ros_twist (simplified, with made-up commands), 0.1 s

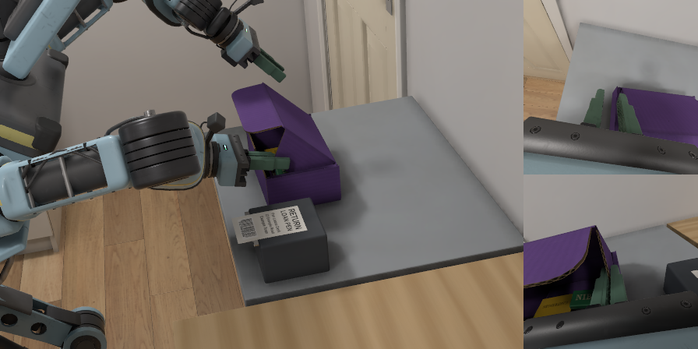R 588 -86 100, 97 3 -25, 3 -100 -1, 3. L 629 149 168, 66 -4 -75, -7 -100 0, 22. Base. Camera 423 -1382 854, 8 86 -51, 98 -16 -11

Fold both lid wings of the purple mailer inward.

right_twist: {linear: {x: 0.000, y: 0.000, z: 0.000}, angular: {x: 0.00, y: 0.00, z: 0.00}}
right_gripper: {position: 0.005}
left_twist: {linear: {x: 0.136, y: -0.131, z: -0.043}, angular: {x: 0.05, y: 0.72, z: 0.09}}
left_gripper: {position: 0.022}
cmd_vel: {linear: {x: 0.000, y: 0.000}, angular: {z: 0.00}}
